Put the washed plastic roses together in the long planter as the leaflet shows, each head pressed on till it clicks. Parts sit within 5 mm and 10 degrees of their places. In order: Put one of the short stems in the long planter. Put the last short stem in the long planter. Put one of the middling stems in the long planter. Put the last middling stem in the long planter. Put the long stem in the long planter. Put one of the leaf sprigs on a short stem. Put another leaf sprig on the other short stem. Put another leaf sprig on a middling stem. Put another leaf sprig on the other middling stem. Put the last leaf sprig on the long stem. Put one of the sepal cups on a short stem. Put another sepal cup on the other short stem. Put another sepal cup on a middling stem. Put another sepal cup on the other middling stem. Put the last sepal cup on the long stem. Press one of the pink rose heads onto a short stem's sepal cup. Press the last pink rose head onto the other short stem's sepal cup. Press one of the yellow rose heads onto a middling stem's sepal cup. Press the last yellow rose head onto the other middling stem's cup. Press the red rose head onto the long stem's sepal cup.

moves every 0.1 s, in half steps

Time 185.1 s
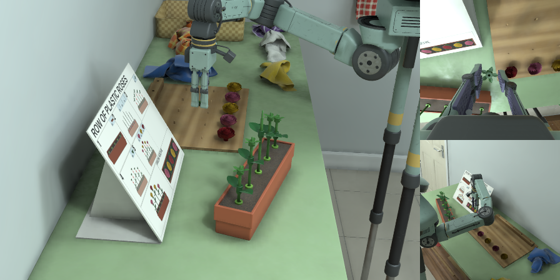C526 R499656633500600501526500596033e543614710

R554458420499504498500
R557458416500506500500
R555460417498506501500
R553460418498504501500
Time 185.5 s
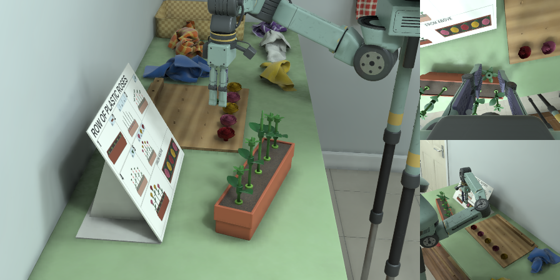C526 R511647615499600500530500595033e540607698

R555458417499504498500
R554460420499506498500
R554460420500506500500
R548464428500504500500
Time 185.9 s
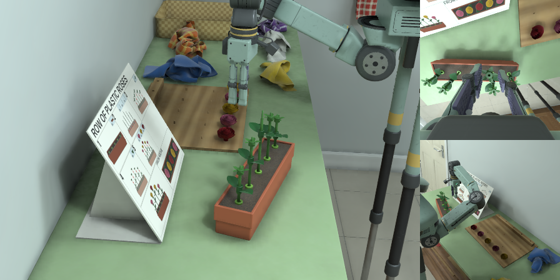C526 R523638598500600501534499594033e540600683

R540470440498504501500
R527478456
R517486473
R508494488
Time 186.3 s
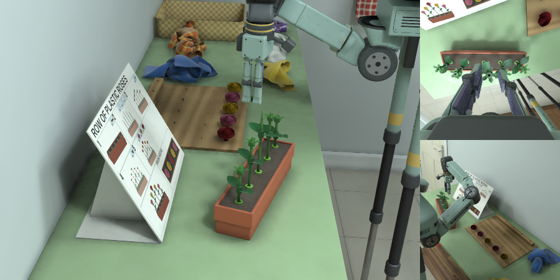C526 R529633588500600500535500593033e541597674

hold
hold
hold
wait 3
R504502490
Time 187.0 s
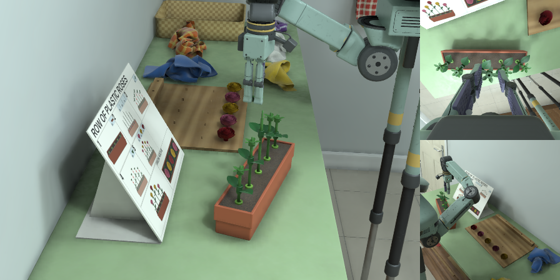C526 R530633587500600500535500594033e541597673

R511504478
R514504471
R516504470
R512502476
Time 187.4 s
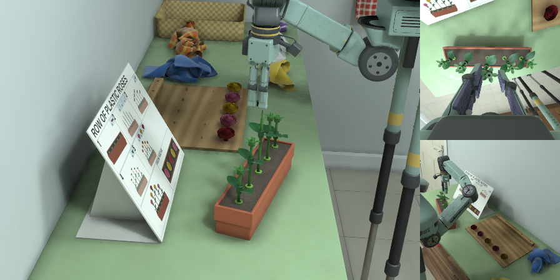C526 R532634581500600500535500594033e541597668

R508502484
R503504492
R501506497
R500508500
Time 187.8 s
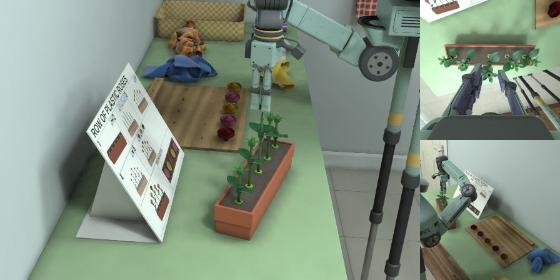C526 R533635579500600500535500594033e541597666

R501508502
R501506502
R500506500
hold
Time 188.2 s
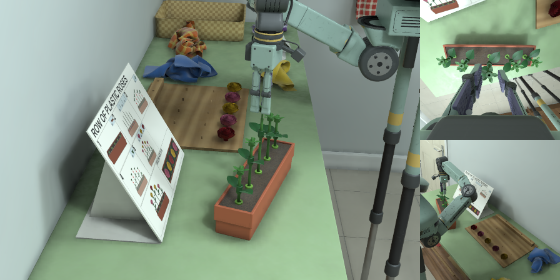C526 R533636579500600500535500594033e541598667

hold
hold
R500510500
R500518500
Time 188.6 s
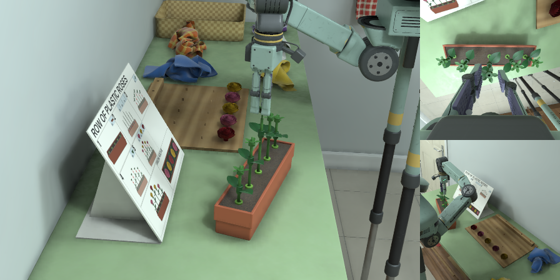C526 R533637579500600500535500594033e540598667

R500518500
R500514500
R500508500
R500504500500500500511
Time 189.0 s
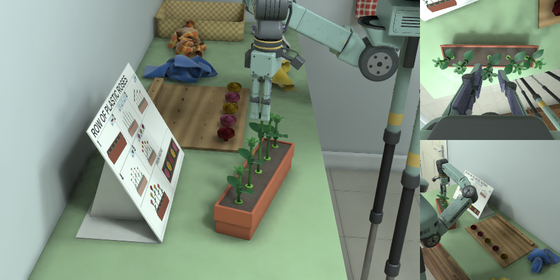C526 R533640579500600500535500594033e540599667

R500502500
hold
hold
hold
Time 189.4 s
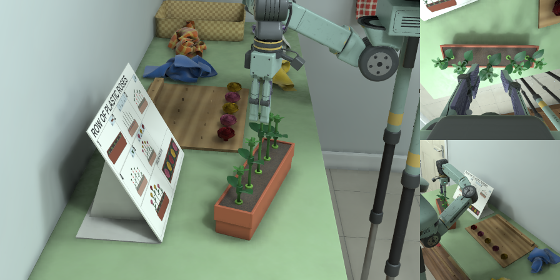C526 R533641579500600500535500594044e540599667

hold
R500474500
R498452505500500500520
R486458529500498500500
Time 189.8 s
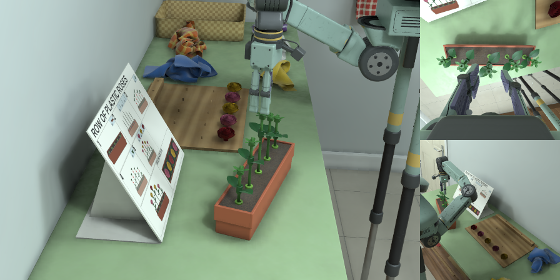C526 R533634580500600500535500594047e541597667

R470480558500496500500
R460512577500494500500
R460538581502494499500
R457548585502492499500
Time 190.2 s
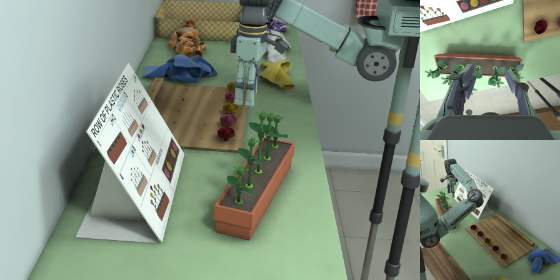C526 R525638597500600500531500595064e540600681

R459546584500492500500
R460548588500492500500
R467548589502494499500
R470550590502494499500
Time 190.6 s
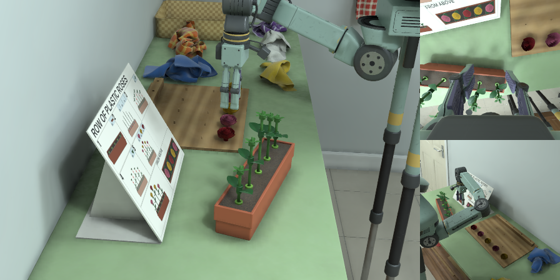C526 R518647614500600500526500596064e540608699

R476548590500492500500
R482550594500492500500
R489548593502492499500
R496548590502494499500
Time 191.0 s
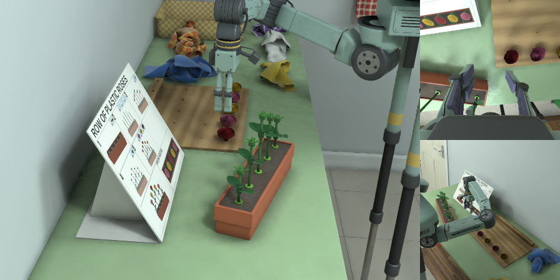C526 R514659636500600500520500598064e546616716

R501548592502494499500
R506548595500492500500
R508548594500492500500
R512546592502494499500
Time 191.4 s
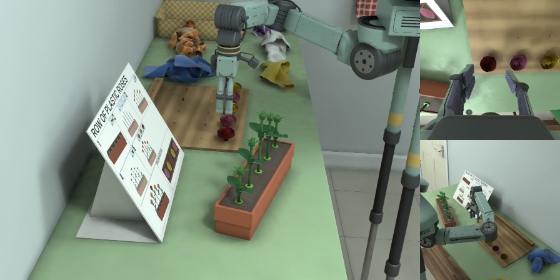C526 R515670657500600499515501599064e556624733

R512546592502494499500
R510542582500494500500
R509534565500494500500
R506522545
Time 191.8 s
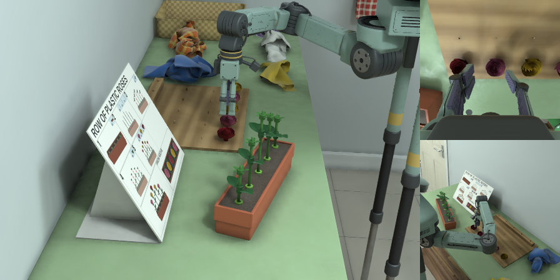C526 R517678673500600499510501599064e569631745

R503514529502498499500
R502506514
R502502504
hold
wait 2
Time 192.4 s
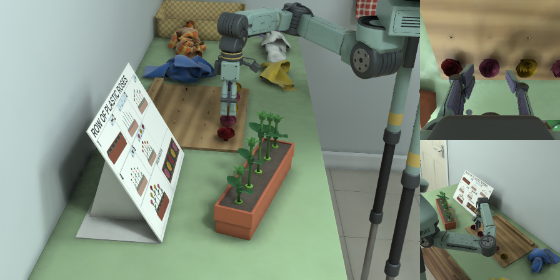C526 R518680676500600500510500600064e572632747

R499514498
R501530497
R501542497
R500544500
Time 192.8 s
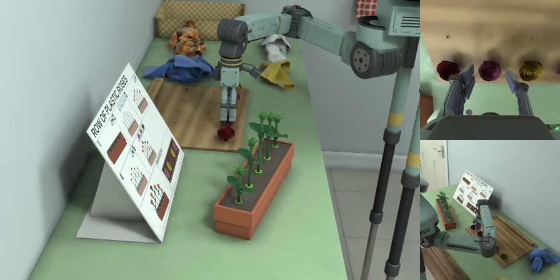C526 R518684675500600500510500600064e571635747

R500532500
R500520500
R502512499
hold
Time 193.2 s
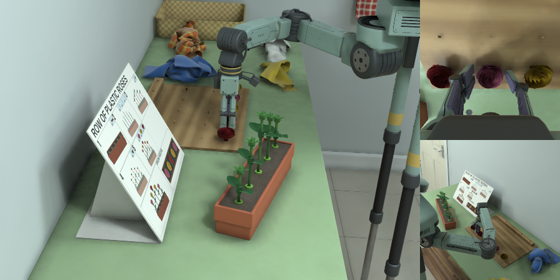C526 R518691675500600500510500600064e572638747

hold
R500498500500500500460
R500498500500500500460
R500500500500500500460
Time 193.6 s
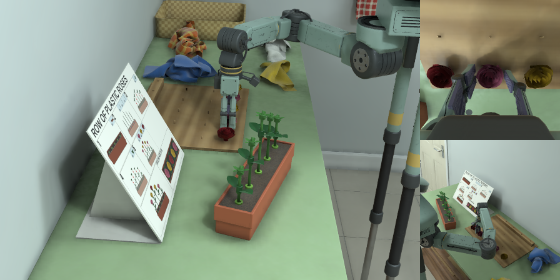C526 R518690675500600500510500600058e572638747

R500500500500500500460
R500500500500500500460
R498500501500500500490
R498500501500500500490
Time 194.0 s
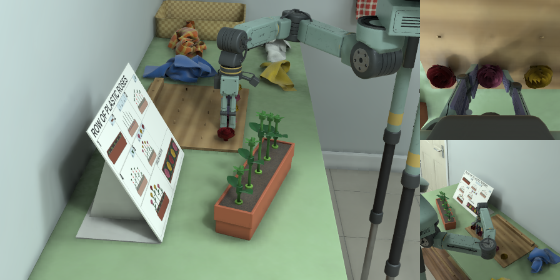C526 R518690675500600500510500600046e572638747

R500500500500500500490
hold
hold
R500478500
R501452497500502500500
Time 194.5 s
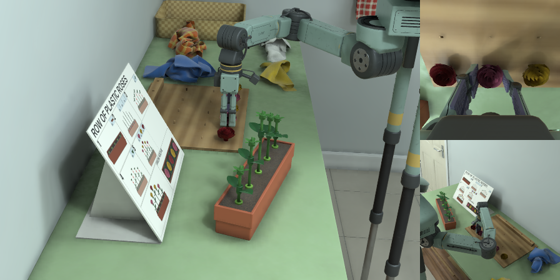C526 R518687675500600500510500600046e572637747

R505430487500506500500
R513422473500512500500
R523430452500522500500
R531440429499532498500
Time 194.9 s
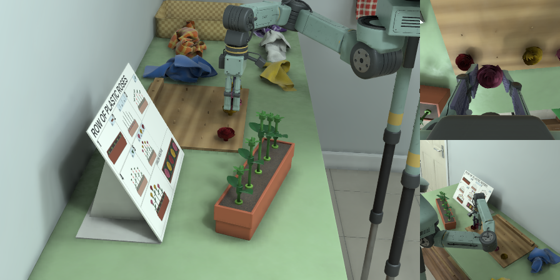C526 R522672667499600500523500597046e569627745

R535454421499536498500
R538460418499538498500
R538464419500536500500
R538464418500538500500
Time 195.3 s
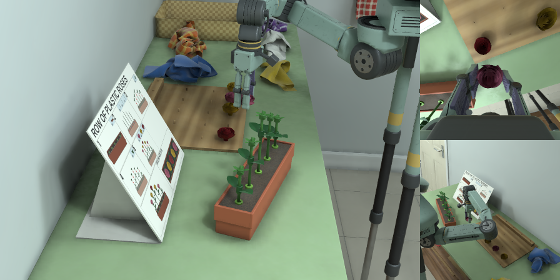C526 R530663649499600501549500587046e560617735

R536464418499538498500
R535464421497536499500
R536464420498538501500
R536464420498538501500e472462436
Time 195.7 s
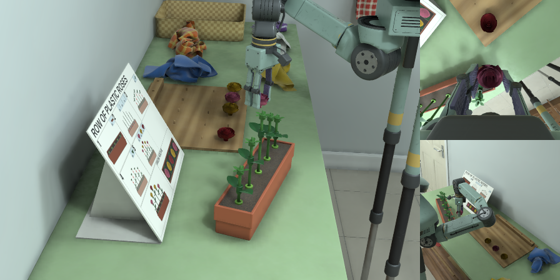C526 R538655632499600501571500570046e553605722

R531468429499532498500e468482437
R526474442499526498500e476484447
R518482460500520500500e489482463
R512488476498512501500
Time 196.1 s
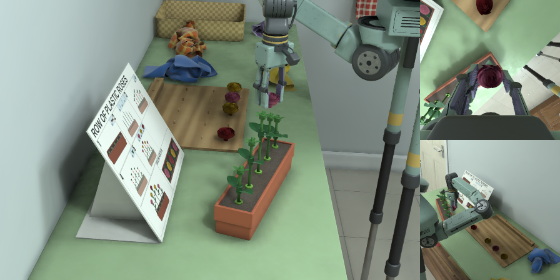C526 R542650621500600501582500557046e548601710

R505496487498506501500
hold
R500500500
hold
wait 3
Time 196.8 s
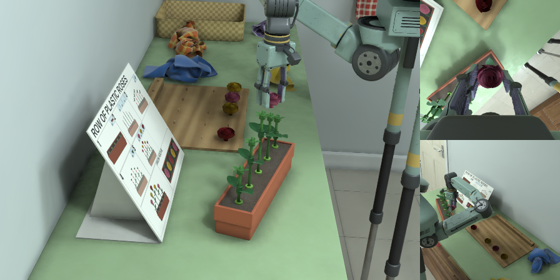C526 R543649620500600500584500554046e548600709

R505502491e492506490
R511504485e484514483
R515504479e482516477
R515504479e484514476
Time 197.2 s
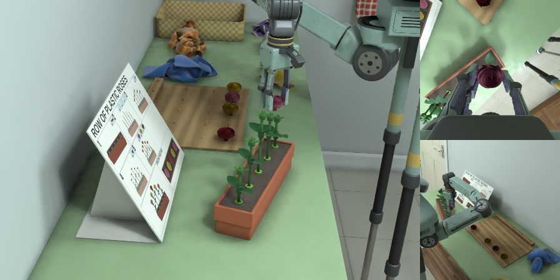C526 R545650617500600500584500554046e546602706

R512502482e487508479
R508502488
R504504494
R501506497
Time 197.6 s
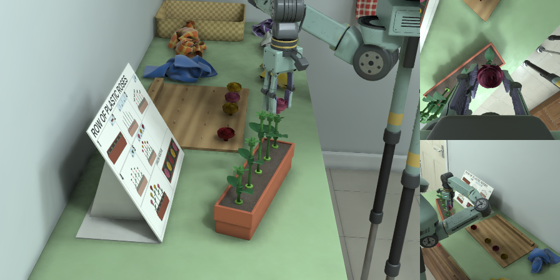C526 R547651614500600500584500555046e544603703

R500506500
R500506500
R500506500
R500506500
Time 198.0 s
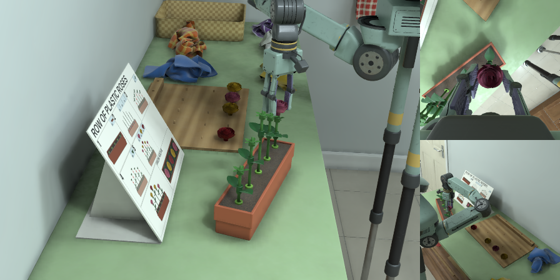C526 R547652614500600500584500555046e544604703

R500504500
R500502500
hold
hold
R500506500
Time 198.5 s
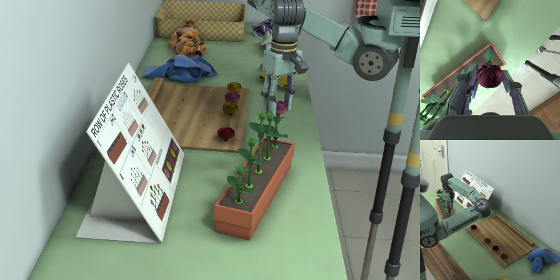C526 R547653614500600500584500555046e544604703

R500512500
R500514500
R500516500
R500520500
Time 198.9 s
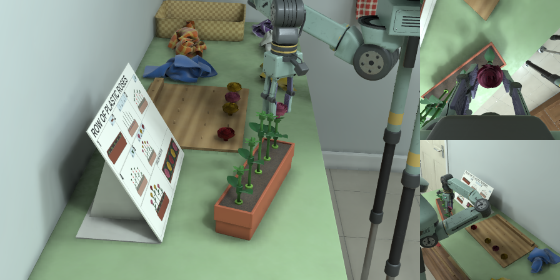C526 R547654614499600500584501554046e543604703

R498524501
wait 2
R501514502
R501506502
R500496500
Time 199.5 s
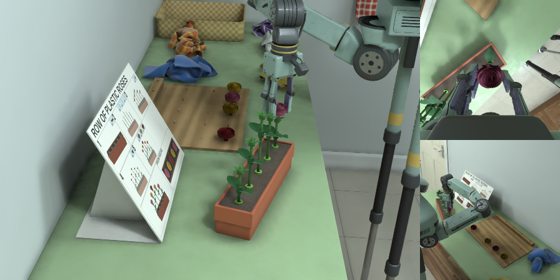C526 R547654614499600499584501554046e543605703

R500486500
R500482500
R500484500
R498490501
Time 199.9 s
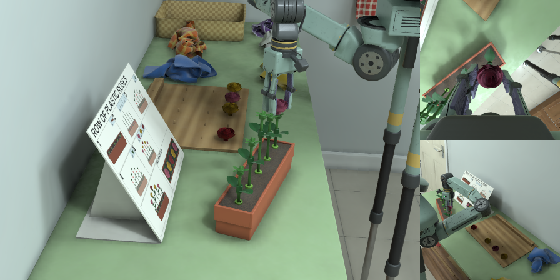C526 R547651614500600500584500555046e544603703

R500494500
R500496500
hold
hold
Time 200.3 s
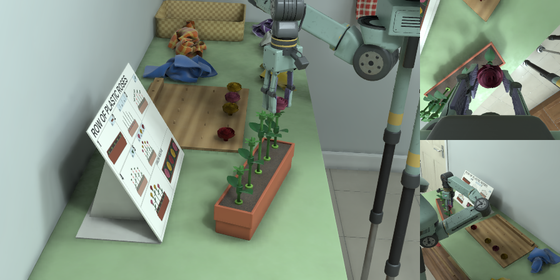C526 R547650614500600500584500555046e544603703

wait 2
R500508500
R502514499
R502516499
R500514500
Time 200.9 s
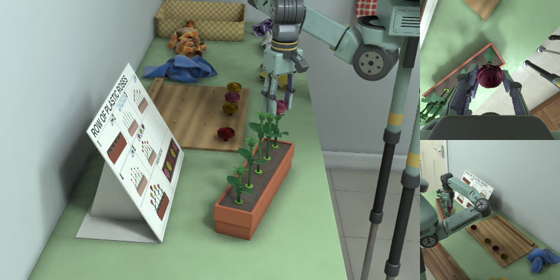C526 R547652614500600500584500555046e544604703

R500510500
R500506500500500500510
R501504502500500500504
hold
